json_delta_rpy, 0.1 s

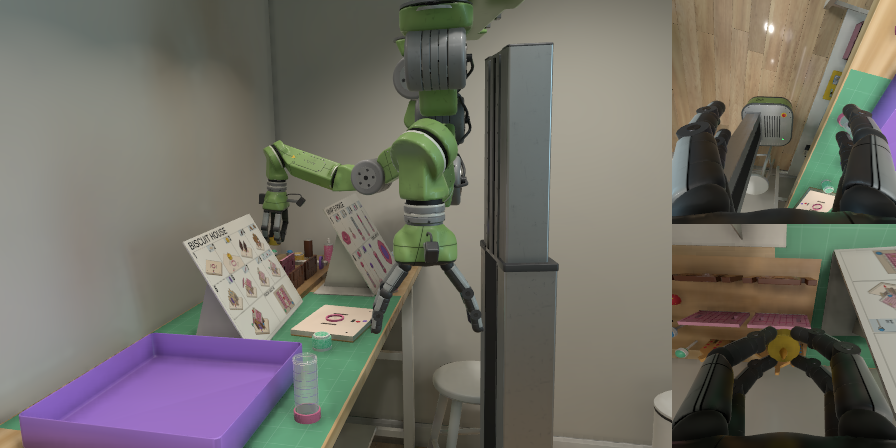R 513 -384 175, 10 -7 -99, 15 99 -5, 14, tips 19 -15 146, 18 15 145, -18 15 145, -18 -16 146. L 132 494 209, 0 0 -100, 100 1 0, 126, tips 18 74 147, 18 -74 147, -18 -74 147, -18 74 147. Base. Camera 202 1328 496, 7 -98 -16, -100 -7 -3

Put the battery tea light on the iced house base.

{"right": {"position": {"x": -16.9, "y": 14.2, "z": 0.9}, "rotation": {"roll": 0.3, "pitch": 0.9, "yaw": 1.0}, "grip": 0.00}}
